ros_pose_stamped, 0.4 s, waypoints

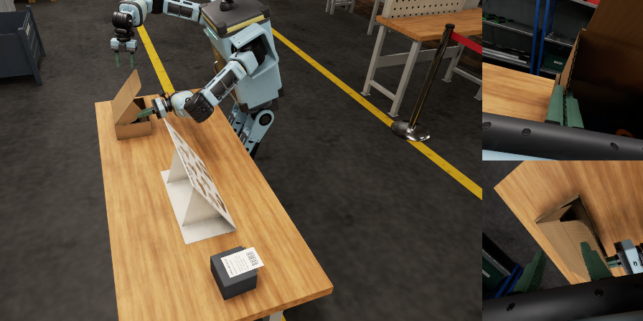R 546 -98 1083, 10 6 -99, -95 29 -8, 55. L 527 100 916, 98 3 -20, 3 -100 3, 2. Base. Camera 593 1641 1810, -28 -73 -62, -94 33 3
right_pose: {position: {x: 0.5457, y: -0.0976, z: 1.0833}, orientation: {x: -0.594, y: 0.802, z: -0.008, w: 0.060}}
right_gripper: {position: 0.0547}
left_pose: {position: {x: 0.5267, y: 0.1004, z: 0.9164}, orientation: {x: 0.773, y: 0.023, z: 0.634, w: 0.001}}
left_gripper: {position: 0.0021}
base: {forward: 0.0000, left: 0.0000, turn_left: 0.000}

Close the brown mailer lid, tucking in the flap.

right_pose: {position: {x: 0.5552, y: -0.0421, z: 1.0645}, orientation: {x: -0.706, y: 0.708, z: -0.012, w: 0.008}}
right_gripper: {position: 0.0657}
left_pose: {position: {x: 0.5270, y: 0.1012, z: 0.9152}, orientation: {x: 0.775, y: 0.026, z: 0.631, w: -0.001}}
left_gripper: {position: 0.0000}
base: {forward: 0.0000, left: 0.0002, turn_left: 0.000}
